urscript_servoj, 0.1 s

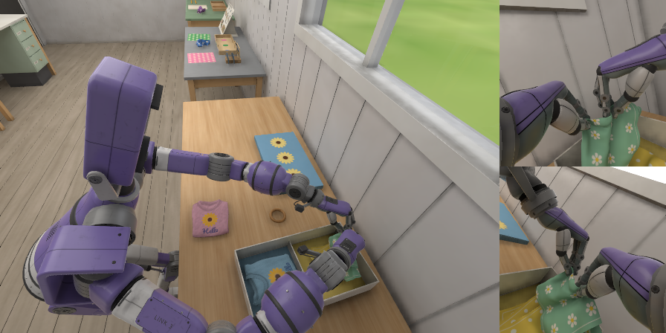R joints 102 41 -59 72 76 -36 -12, 747 -185 147, 43 19 -88, 74 48 47, 0, tips 12 40 126, 22 50 126, 5 52 127, -12 47 121. L joints 107 -2 -62 40 61 -26 17, 771 -135 144, 31 -51 -81, -82 29 -50, 0, tips 16 -40 125, 21 -52 126, 2 -47 125, -12 -47 122. Torso joints 338. Base. Camera 346 -465 841, 17 69 -70, 98 -20 4
servoj([1.7772, 0.7133, -1.0217, 1.2537, 1.3289, -0.6368, -0.2029]) # right
rq_move(255) # right
set_thumb([0.012, 0.040, 0.126]) # right
set_index([0.022, 0.050, 0.126]) # right
set_middle([0.005, 0.052, 0.127]) # right
set_ring([-0.012, 0.047, 0.121]) # right
servoj([1.8703, -0.0327, -1.0767, 0.6967, 1.0713, -0.4478, 0.2920]) # left
rq_move(255) # left
set_thumb([0.016, -0.040, 0.125]) # left
set_index([0.021, -0.052, 0.126]) # left
set_middle([0.002, -0.047, 0.125]) # left
set_ring([-0.012, -0.047, 0.122]) # left
set_torso([0.338])
set_base([0.000, 0.000, 0.0000])

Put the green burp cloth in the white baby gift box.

servoj([1.7749, 0.7240, -1.0359, 1.2901, 1.2501, -0.6248, -0.1371]) # right
set_thumb([0.019, 0.076, 0.108]) # right
set_index([0.019, 0.030, 0.117]) # right
set_middle([0.005, 0.040, 0.120]) # right
servoj([1.8701, -0.0359, -1.1066, 0.6540, 1.1988, -0.4108, 0.2113]) # left
set_thumb([0.019, -0.071, 0.109]) # left
set_index([0.019, -0.030, 0.116]) # left
set_middle([0.005, -0.039, 0.121]) # left
